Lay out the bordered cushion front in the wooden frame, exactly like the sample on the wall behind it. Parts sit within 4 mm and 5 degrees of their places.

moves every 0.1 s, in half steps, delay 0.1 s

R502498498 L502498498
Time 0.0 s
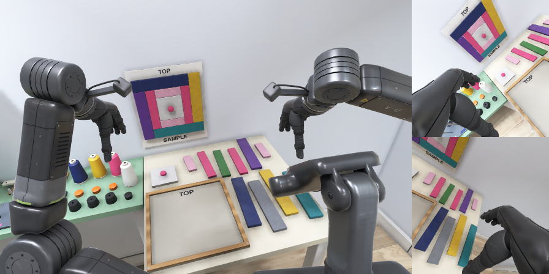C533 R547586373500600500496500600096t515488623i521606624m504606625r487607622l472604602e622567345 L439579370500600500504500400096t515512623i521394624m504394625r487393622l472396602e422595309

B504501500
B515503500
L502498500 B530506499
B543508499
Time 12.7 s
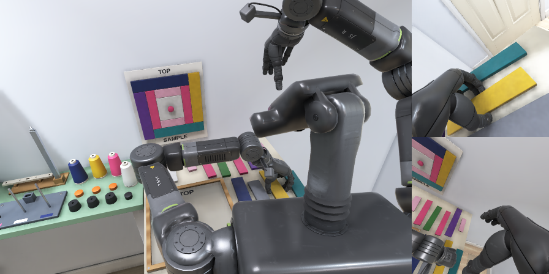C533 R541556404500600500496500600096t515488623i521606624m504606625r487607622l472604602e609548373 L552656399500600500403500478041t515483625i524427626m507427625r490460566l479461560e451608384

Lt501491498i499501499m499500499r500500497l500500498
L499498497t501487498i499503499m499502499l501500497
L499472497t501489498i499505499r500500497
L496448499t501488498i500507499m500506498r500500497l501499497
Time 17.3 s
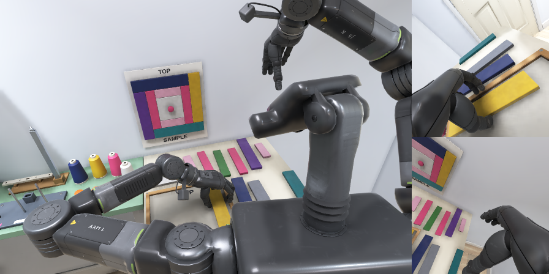C533 R540556404501600500496500600096t515488623i521606624m504606625r487607622l472604602e609548373 L502653386518598504404519478053t515489624i524421626m507421626r490458556l478458551e408609333

L513500500t500498500
hold
Lt500497500
hold
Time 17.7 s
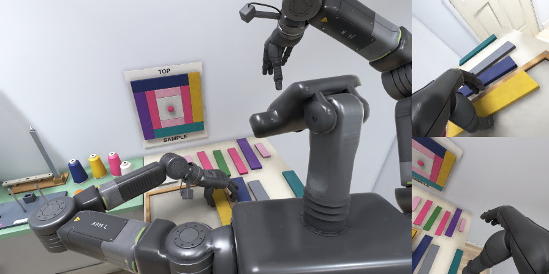C533 R540556404500600500496500600096t515488623i521606624m504606625r487607622l472604602e609548373 L504653386518598504404519478053t515489624i524421626m507421626r490458556l478458551e409610336

Lt500497500
L504500499t500497500
L506500500t500496500
hold
hold
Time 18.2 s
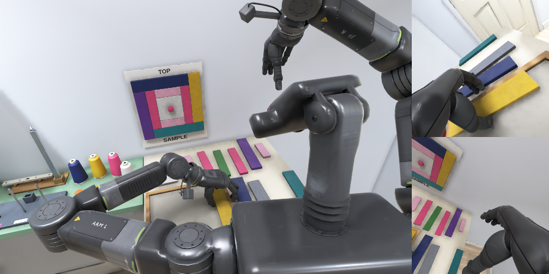C533 R540556404501600500496500600096t515488623i521606624m504606625r487607622l472604602e609548373 L504653386518598504404519478052t515488624i524421626m507421626r490458556l478458551e409610336

hold
L497498497
L489494496500500500500
L487474495499500502500t500496499
L495452496498500506500t500499500i500499500r500500502l500501501
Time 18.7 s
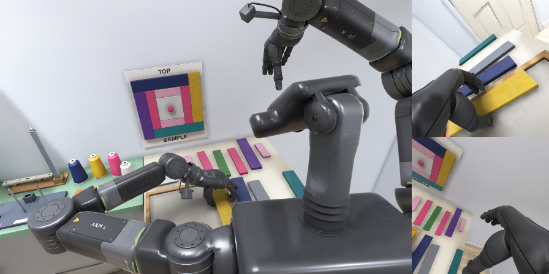C533 R540557405500600500496500600096t515488623i521606624m504606625r487607622l472604602e609548373 L503652386518598504404518478049t515485624i524421626m507421626r490458556l478458551e409610335

L527458503497504516500t500501500r500500504l501501503e516478552
L560478510495508521500r500501503l501502506
L586498519496508524500r500501506
L595510520497508520500
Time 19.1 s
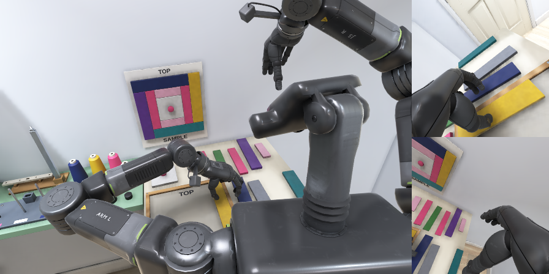C533 R540556404501600500496500600096t515488623i521606624m504606625r487607622l472604602e609548373 L509646387508600501402508481050t515485624i524421626m507421626r490459560l478460555e412606344

L578518514500506513500r500501505l500500502
L546520508r500500502l500500502
L519514500500500500500r500500502
Ll501500502
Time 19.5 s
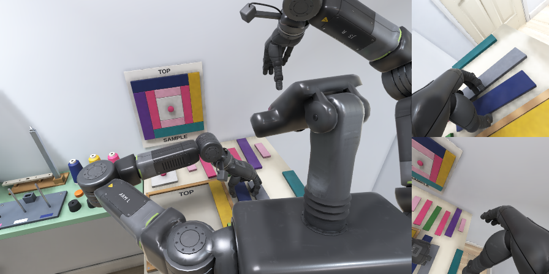C533 R541556405500600500496500600096t515488623i521606624m504606625r487607622l472604602e609548373 L522650390500600500401500484050t515485624i524421626m507421626r490460565l478461558e424606363

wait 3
L503498499
hold
L504498499
hold
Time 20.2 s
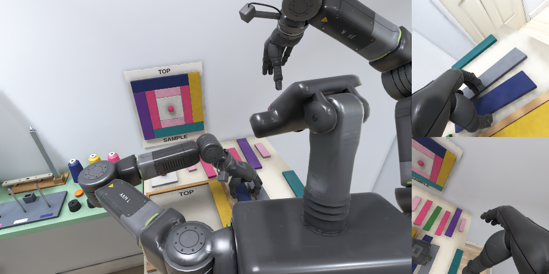C533 R540556404500600500496500600096t515488623i521606624m504606625r487607622l472604602e609548373 L522650390500600500401500484050t515485624i524421626m507421626r490460566l479461560e425606364

hold
hold
L501508498
L501518498
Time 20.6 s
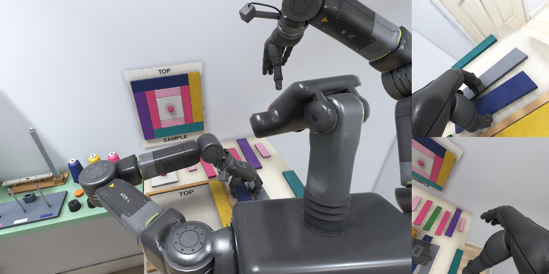C533 R540556405500600500496500600096t515488623i521606624m504606625r487607622l472604602e609548373 L522650390500600500401500484050t515485624i524421626m507421626r490460566l479461560e425606364

L501522498
L501518498
L504510499
L509504499
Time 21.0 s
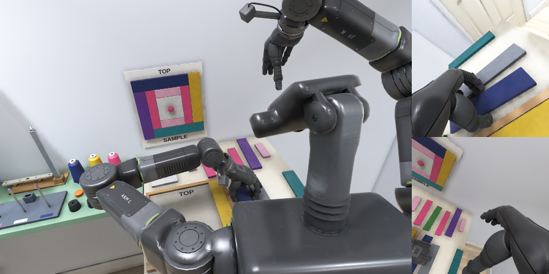C533 R540556405500600500496500600096t515488623i521606624m504606625r487607622l472604602e609548373 L522654391500600500401500484050t515485624i524421626m507421625r490460566l479461560e425608364

L511500500m500499500
L511500500m500498500
hold
Lm500497500
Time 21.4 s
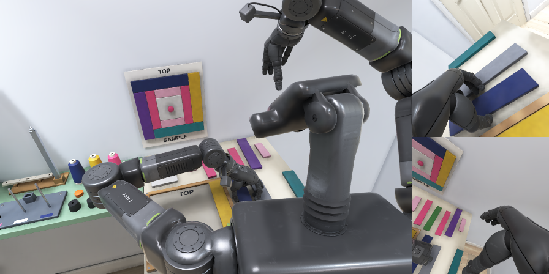C533 R540556404500600500496500600096t515488623i521606624m504606625r487607622l472604602e609548373 L524655391500600500401500484049t515486624i524421626m506422625r490460566l479461560e426609365

L497502497
L492502497
L492502497
Lm500499501
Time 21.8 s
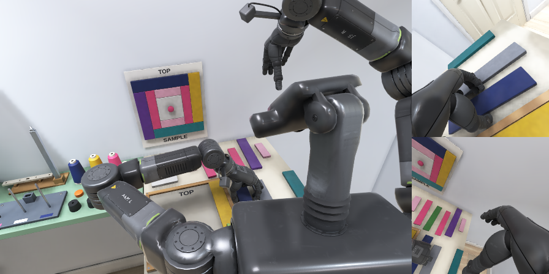C533 R540556405500600500496500600096t515488623i521606624m504606625r487607622l472604602e609548373 L523655391500600500401500484051t515486624i524421626m507419625r490460566l479461560e425609364

L501500498m500501500e500494500
L503502499
hold
hold
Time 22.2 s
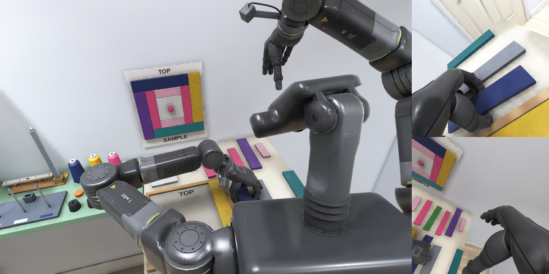C533 R540556404500600500496500600096t515488623i521606624m504606625r487607622l472604602e609548373 L522656391500600500401500484050t515486624i524421626m506420625r490460566l479461560e425608364

hold
Lt500494500i500506500m500505500
Lt500489500i500511500m500511500
Lt500489500i500512500m500511500
Lt500498500i499500500m500499500
Lt501492499i499500499m500499499r500500498l500500498
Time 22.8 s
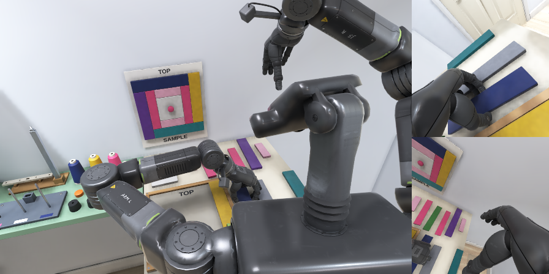C533 R540556404500600500496500600096t515488623i521606624m504606625r487607622l472604602e609548373 L523656391500600500401500484040t515482625i524427626m507427626r490460566l479461560e425609364

Lt501487497i499502498m499501498r500500497
L501484498t501489498i499504499m499504499r500500497l501500497
L501456498t501489498i499508499m500507499r500500497
L490440499502510501500r500500497l501499497
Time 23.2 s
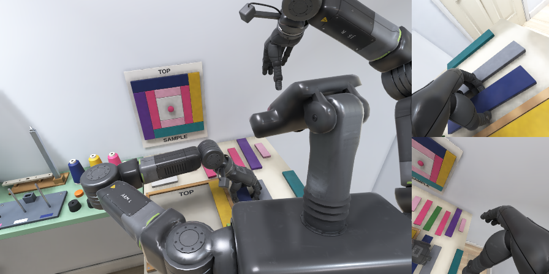C533 R540557405500600500496500600096t515488623i521606624m504606625r487607622l472604602e609548373 L522655391500600499401500484040t515480624i524424625m506424625r490460564l479461557e425608364

L472448501502524501500r500500497
L459466503500534500500i500507499r500500497l500500498
L454480505498538499500t500488498r500499497l500500498
L456490504498538499500
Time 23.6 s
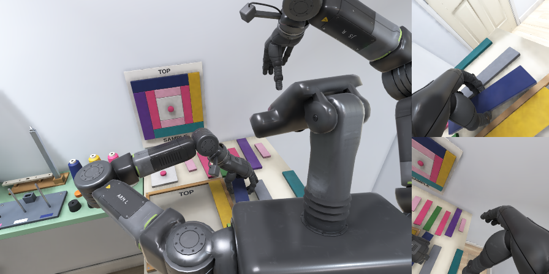C533 R541556404500600500496500600096t515488623i521606624m504606625r487607622l472604602e609548373 L517646391500600500400500498040t515481624i524426625m507426625r490460560l479460554e423605362

L457494502500538500500r500499498l500499498
L457496502500538500500e496500494
L460496501500538500500r500499498
L459496503500540500500
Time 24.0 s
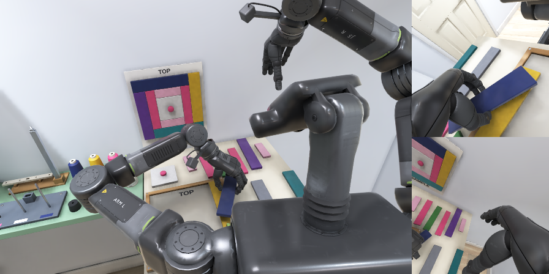C533 R540556405500600500496500600096t515488623i521606624m504606625r487607622l472604602e609548373 L508645392501600500403501524040t515480624i524426625m507425625r490459558l479459552e421607360

L461498503500538500500t501488498l500499499
L461498503501538503500r499499499
L461498503501538503500
L460498501499538502500
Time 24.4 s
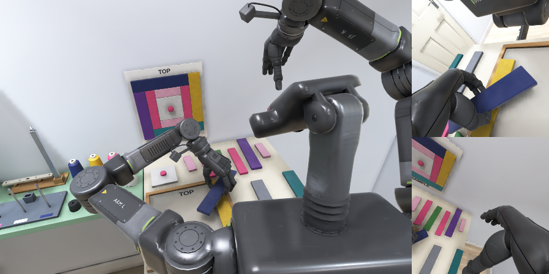C533 R540556405500600500496500600096t515488623i521606624m504606625r487607622l472604602e609548373 L499644393501600500413501550040t515480624i524426625m507425625r490458556l478458551e422608360

L459498503500538500500
L459498503500538500500
L459498503500538500500e507494509
L459498503499538502500
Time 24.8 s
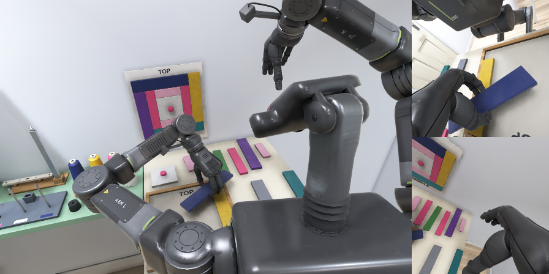C533 R540556405500600500496500600096t515488623i521606624m504606625r487607622l472604602e609548373 L491644394501600500429501571040t515480624i524426625m507425625r490457556l478458551e422608361

L459496503501538503500
L459498503501538503500
L459498503500538500500e504494506
L453502503500538500500e500482500
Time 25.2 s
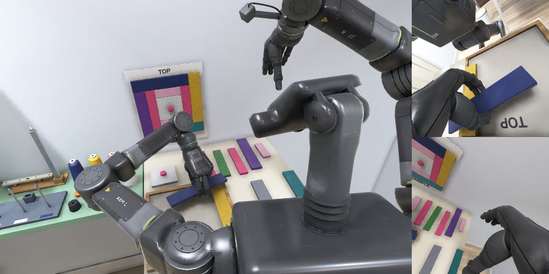C533 R540556405500600500496500600096t515488623i521606624m504606625r487607622l472604602e609548373 L482644394500600500451500587040t515480624i524426625m507425625r490457556l478458551e423608362

L439508504499538502500e493472491
L439516504501530503500e491474489
L454522503499520502500e491480489
L475518500500510500500e494486492
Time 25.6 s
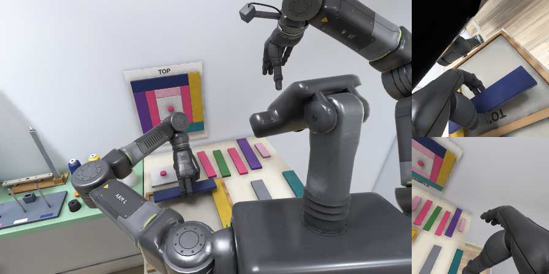C533 R540556404500600500496500600096t515488623i521606624m504606625r487607622l472604602e609548373 L471647396500600500474500596040t515480624i524426625m507425625r490457556l478458551e422603361

L490508499
hold
hold
hold
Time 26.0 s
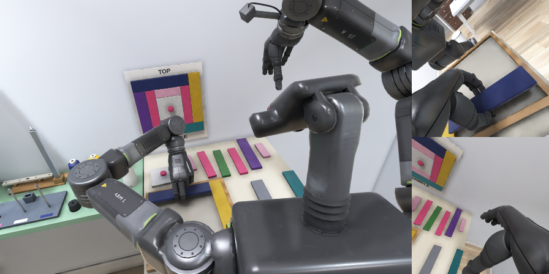C533 R540556404500600500496500600096t515488623i521606624m504606625r487607622l472604602e609548373 L467649396500600500478500598040t515480624i524426625m507425625r490457556l478458551e422602360

L501502498
L498506499501498498500e500496500
L500510500e499492497
L503510499e500492500
L503510497e501498503
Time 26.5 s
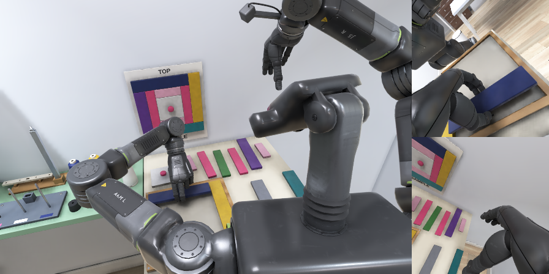C533 R540556405500600500496500600096t515488623i521606624m504606625r487607622l472604602e609548373 L467651396501600500477501597040t515480624i524426625m507425625r490457556l478458551e421601359

L504510499
L504510499
L503510499
hold
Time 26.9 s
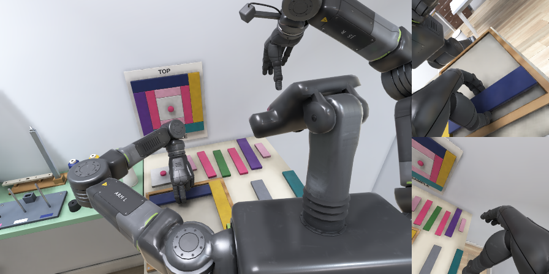C533 R540556405501600500496500600096t515488623i521606624m504606625r487607622l472604602e609548373 L467653396501600500477501597040t515480624i524426625m507425625r490457556l478458551e421601360

Lt502488498m499506498
L503498499
hold
hold
